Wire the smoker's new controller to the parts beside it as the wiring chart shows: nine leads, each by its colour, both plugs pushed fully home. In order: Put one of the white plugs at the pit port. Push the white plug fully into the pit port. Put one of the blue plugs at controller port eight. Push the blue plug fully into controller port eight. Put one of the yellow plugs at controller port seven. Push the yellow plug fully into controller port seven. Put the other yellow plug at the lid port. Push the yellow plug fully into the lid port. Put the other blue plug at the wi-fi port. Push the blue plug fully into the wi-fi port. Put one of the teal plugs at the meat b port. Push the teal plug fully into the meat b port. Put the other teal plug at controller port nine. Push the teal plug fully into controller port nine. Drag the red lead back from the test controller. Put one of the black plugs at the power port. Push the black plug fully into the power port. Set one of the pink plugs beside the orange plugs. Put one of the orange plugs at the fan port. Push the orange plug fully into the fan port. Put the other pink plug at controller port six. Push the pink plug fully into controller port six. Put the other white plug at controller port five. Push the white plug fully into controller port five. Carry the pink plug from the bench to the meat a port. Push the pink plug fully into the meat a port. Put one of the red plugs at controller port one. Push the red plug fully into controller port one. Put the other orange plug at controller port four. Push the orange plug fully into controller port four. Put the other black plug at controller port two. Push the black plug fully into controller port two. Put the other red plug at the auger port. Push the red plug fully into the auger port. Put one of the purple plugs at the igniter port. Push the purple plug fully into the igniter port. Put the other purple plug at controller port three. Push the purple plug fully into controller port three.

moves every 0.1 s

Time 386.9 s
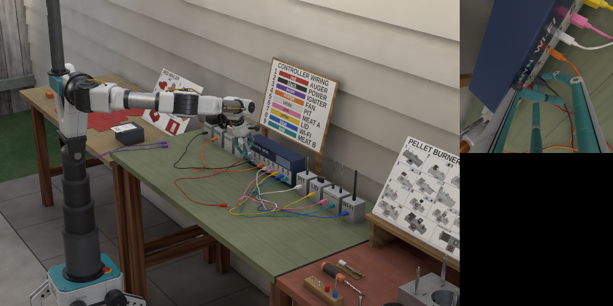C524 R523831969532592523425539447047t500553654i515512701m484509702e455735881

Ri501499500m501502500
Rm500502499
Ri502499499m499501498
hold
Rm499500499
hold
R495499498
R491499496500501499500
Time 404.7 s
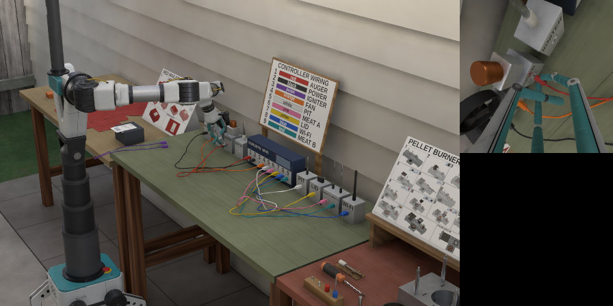C524 R492831999536590523424543451043t500553654i510511702m490511701e455734914

hold
hold
hold
Ri505503500m495503500
Ri507504500m493504500
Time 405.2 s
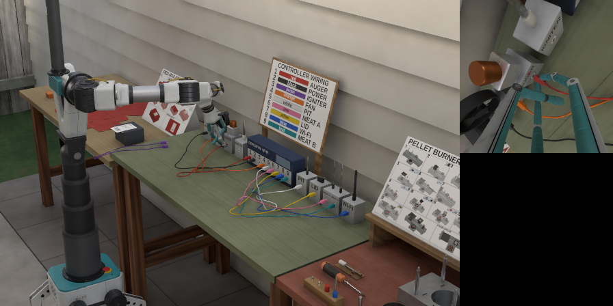C524 R492831999536590523424543451043t500553654i510510701m489511701e455734913

R499498501
Ri505502500m496502500
Ri501498499m499498499
Rm500496499
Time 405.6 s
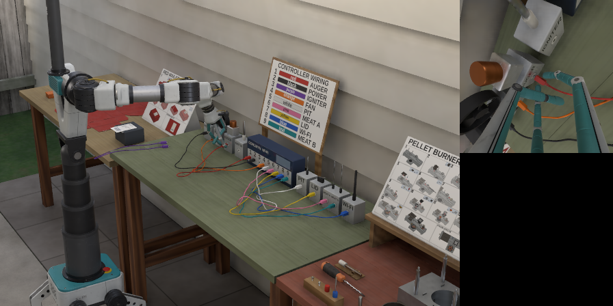C524 R492831999536590523424543451052t500553654i517513701m483514701e455734913

Ri500497499m500496499
Rm500498499
Ri500499499
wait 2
R493500496
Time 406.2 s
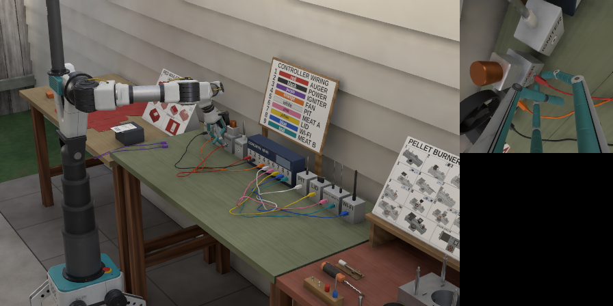C524 R492831999536590523424543451049t500553654i517510700m483510700e455734913

R487501492500499501500e501496493
R484503490e501496490
R485504491500498501500e501498492
R489504494e501502494
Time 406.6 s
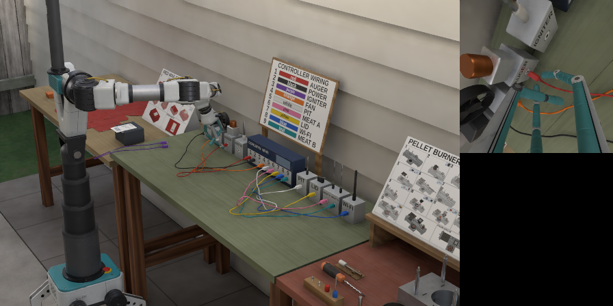C524 R488832999535591524425542450049t500553654i517510700m483510700e455733911

hold
hold
hold
hold
R499499500i489493500m510494500
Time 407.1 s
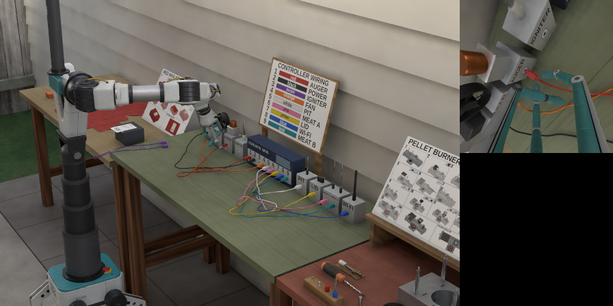C524 R487832999535591524425542449049t500553654i517510700m483510700e455733910

Ri486492498m514491498
hold
Ri494497498
Ri492496497m509496497
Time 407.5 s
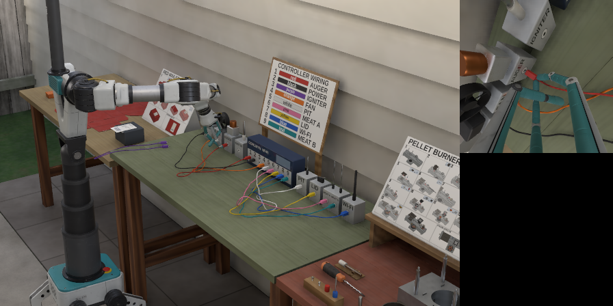C524 R487832999535591524425542449033t500553654i507504699m493503699e455733910

Ri488494496m513494496
Ri485493495m517493494
Ri482492494m519493493
Ri481493492m520493491
Ri478493490m521493490
hold
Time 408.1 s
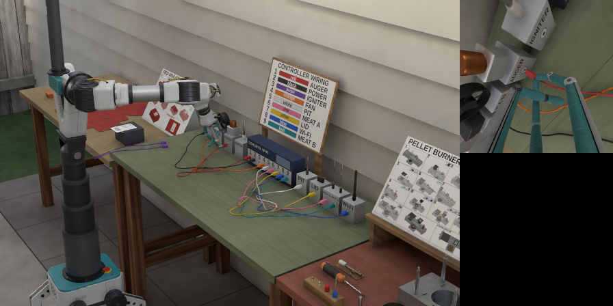C524 R487832999534591524425542449030t500553654i505501699m495501699e455733910

hold
R502497503
R503496505
R506495507
R508495508
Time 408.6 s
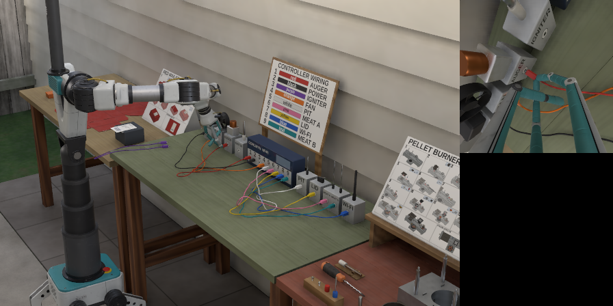C524 R487832999534591524425541449031t500553654i505504699m495504699e455733911

R509495508
R510496508i496495497m504495497
Ri494490496m506490496
R508498506i492484493m508484494
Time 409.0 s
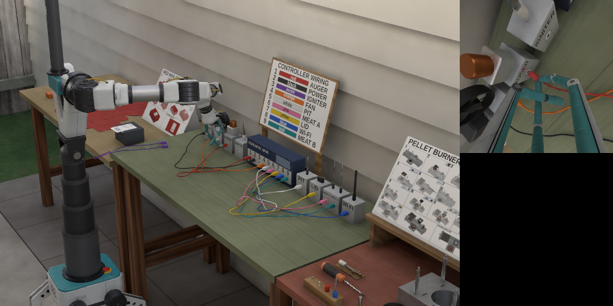C524 R489831999534591523424541449037t500553654i506509699m494509699e455733912

Ri489476491m511477492
R505499504i487472489m512472490
R502500502i488473490m512473490
R498501499i495499500m504499500
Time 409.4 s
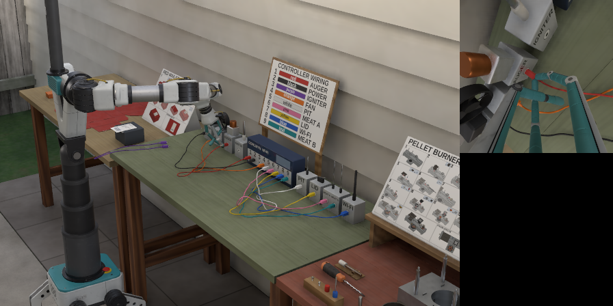C524 R488832999534591523424541449031t500553654i507498697m494498697e455734912

R499500500i491503501m506503501
Ri488507501m509507501
R498501500i486505499m510505499
Ri484501496m512502496
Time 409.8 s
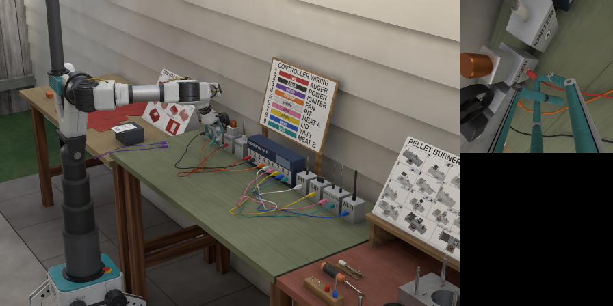C524 R489832999535591524425542449032t500553654i505505701m495505701e455733911

Ri482498492m514498493
hold
hold
R500497503
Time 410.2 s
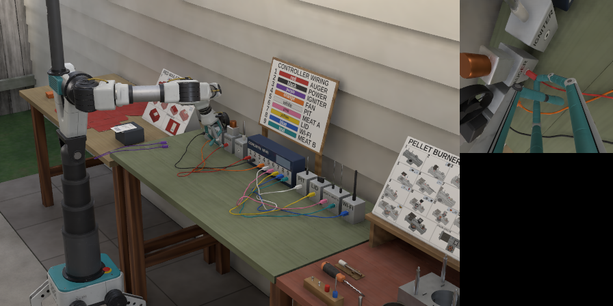C524 R488832999535591524425542449031t500553654i504504700m494504699e455733911

R503495504
R503494505
hold
hold
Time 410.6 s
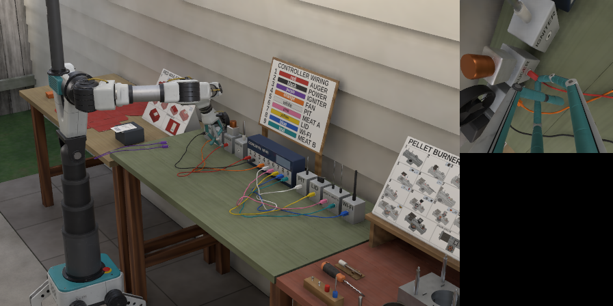C524 R489831999534591524425542449035t500553654i504508700m494508699e455733911

R501497502
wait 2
R502497502
R503495502
hold
R503496503
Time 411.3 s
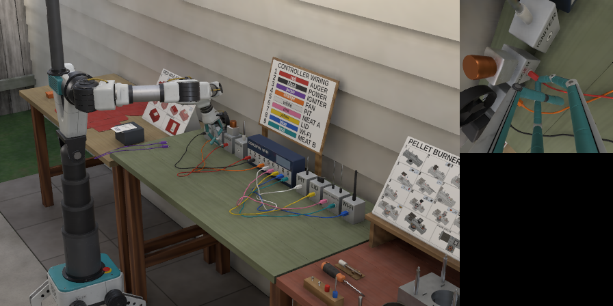C524 R489831999534591524425542449036t500553654i504509700m493509700e455733912

Ri498487496m507488496
Ri498480494m510481494
Ri495476492m513476492
Ri491474490m513475490
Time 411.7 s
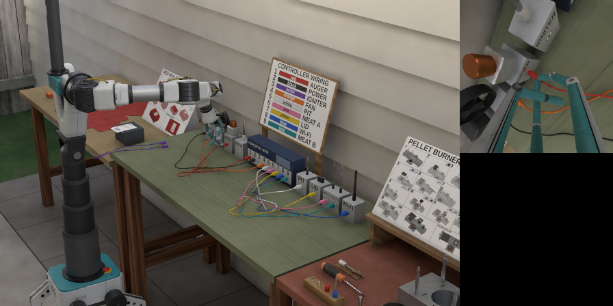C524 R489831999534591523425541449032t500553654i508503699m495503699e455733912

Ri486475489m514476489
Ri485479490m514478489
R508495504
hold
R508495504
R504496502
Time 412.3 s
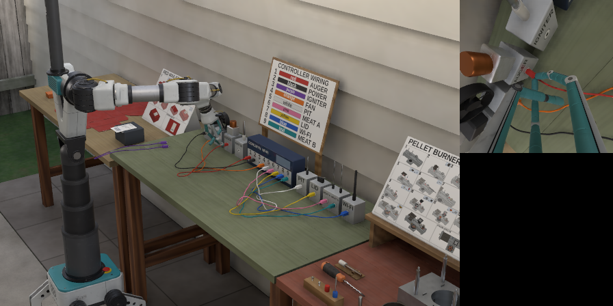C524 R488831999533591523424540449031t500553654i508498698m495499698e455733912

R501497499
R500497499
hold
R503496502
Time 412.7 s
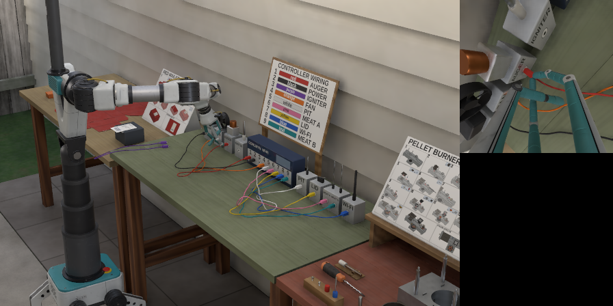C524 R487832999534591523424541449036t500553654i507492697m495493697e455733910

hold
hold
hold
Ri515509502m485509502
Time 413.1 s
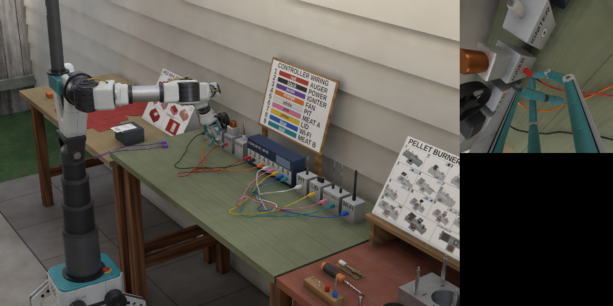C524 R487832999534591523425541449036t500553654i507492696m495492697e455733910

hold
Ri515508502m485508502
Ri509508502m490508502
Ri499506501m500506501
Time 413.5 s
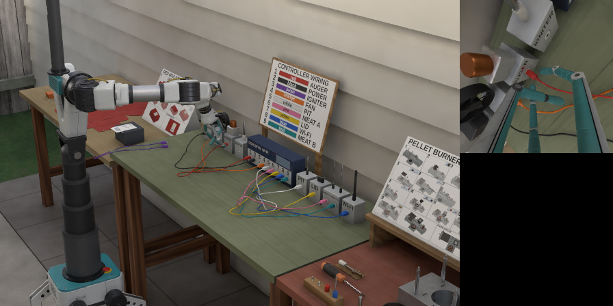C524 R488831999534591524425542449053t500553654i523503699m478503699e455733910

Ri495506501m504506501
Ri493503500m506503500
Ri495502500m504502500
hold
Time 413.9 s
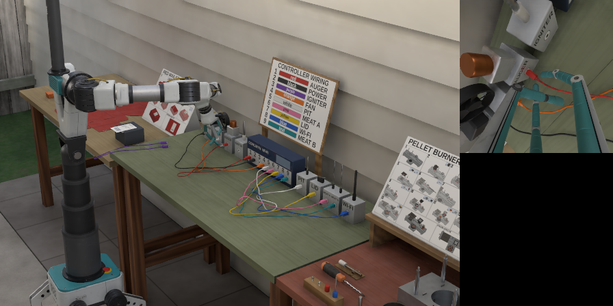C524 R488831999535591524425542449046t500553654i516508699m484508699e455733910

hold
hold
R499500501499500499500i500501500
hold
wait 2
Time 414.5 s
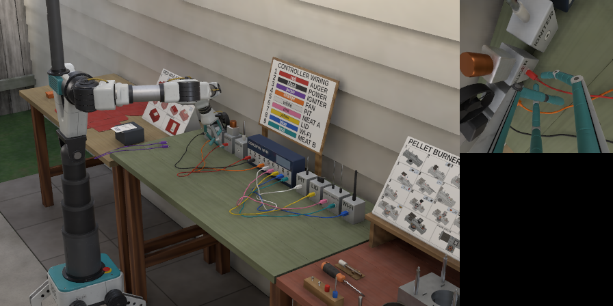C524 R488831999535591523425542449046t500553654i515509699m484508699e455733911

hold
Ri487493499m513493499
hold
hold
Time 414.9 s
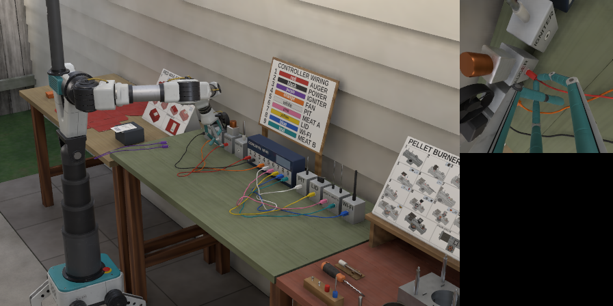C524 R488831999535591523425542449034t500553654i508504699m492504700e455733911

Ri493496498m508496498
Ri489494496m512495495
Ri485492494m516494493
Ri482491492m518493491
Ri479491490m520493491
Ri478492489m521494490
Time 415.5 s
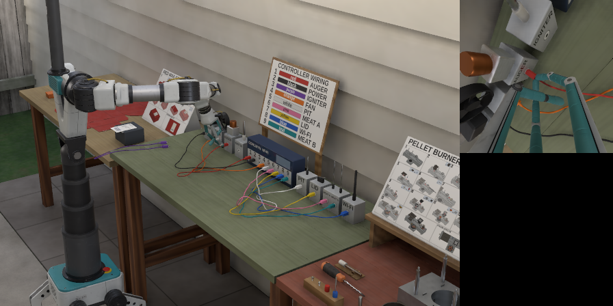C524 R488831999535591523425542449030t500553654i506501699m495501698e455733911

hold
hold
R502499503
R504500504
R506499505
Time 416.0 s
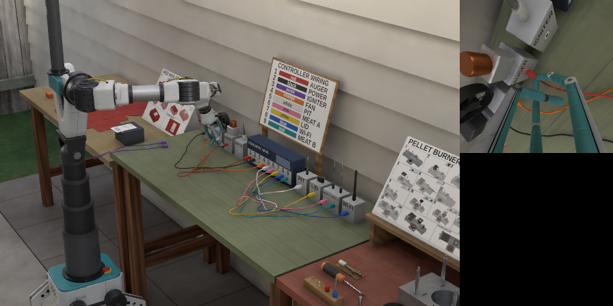C524 R488831999535591523425542449030t500553654i506502698m495502698e455733911

R508498506
R508497506i495499499m504499500
Ri492497498m506496499
Ri490493497m508492498
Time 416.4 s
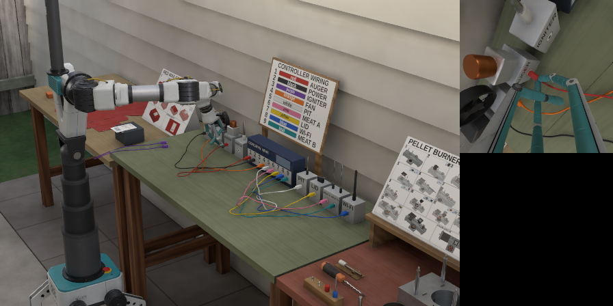C524 R489831999535591523425542449035t500553654i506508700m494508700e455733912

Ri488486494m511485495
R503501503i486481492m513480493
R503501503i484477489m514476490
R500502501
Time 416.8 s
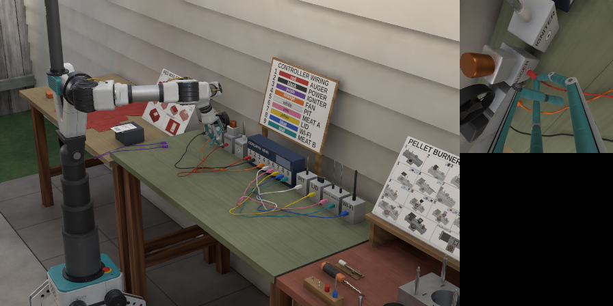C524 R488831999534591523425541448031t500553654i506502699m495502699e455733912

R498502498
R498501499i494500499m505500498
R500500500i491504499m507505498
Ri488509499m510509498
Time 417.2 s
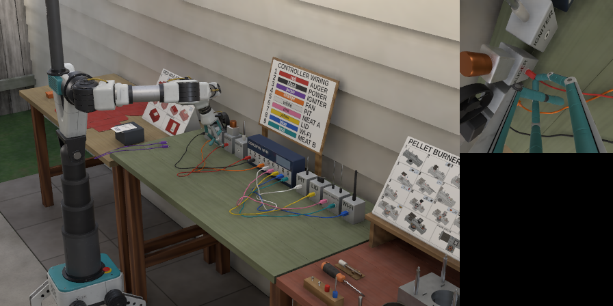C524 R488832999535591523425542449031t500553654i505502699m494502698e455733911

Ri487507498m512507497
Ri485504496m515504496
Ri484501494m517500494
Ri509505500m491505500
Ri512507499m488507499
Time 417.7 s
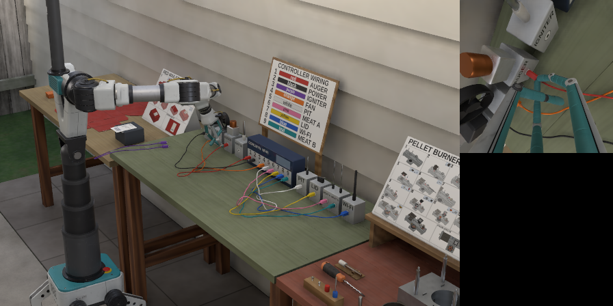C524 R489832999536590523425543449033t500553654i505505699m494506699e455733911

Rm489506499
Ri509504500m492503500
Ri501499501m499499501
Ri499497501m501498502
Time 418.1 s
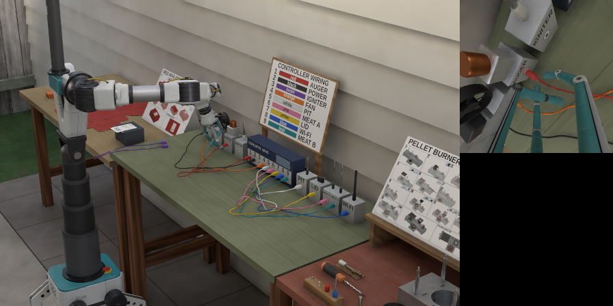C524 R488832999535591523425542449051t500553654i518512699m482512698e455733911

Rm502497501
Ri498498500
Ri499499500m501499500
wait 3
R499500501501500500500
hold
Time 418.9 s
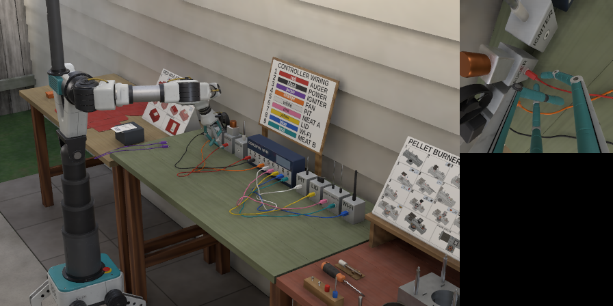C524 R488832999535591523425542449046t500553654i515509700m485509700e455733911

hold
R498500500
hold
hold
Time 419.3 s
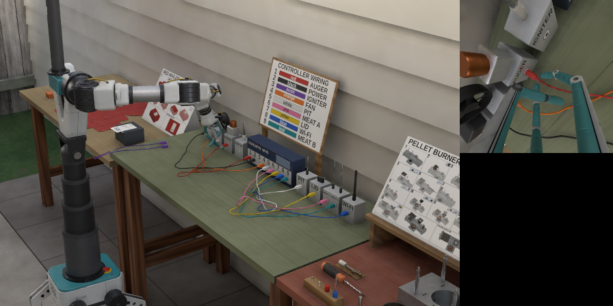C524 R488833999535590524425543449046t500553654i515509700m485509700e455734911

hold
Ri490494500m510494500
Ri488493498m513493498
hold
Ri492496498m507496498
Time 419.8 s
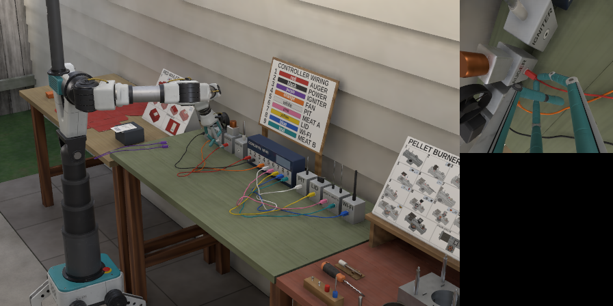C524 R488833999535590524425543449034t500553654i508504699m492504699e455734911

Ri488494496m510494497
Ri484493494m514493495
Ri480491492m518492493
Ri477491490m521492491
Ri475492489m524492489
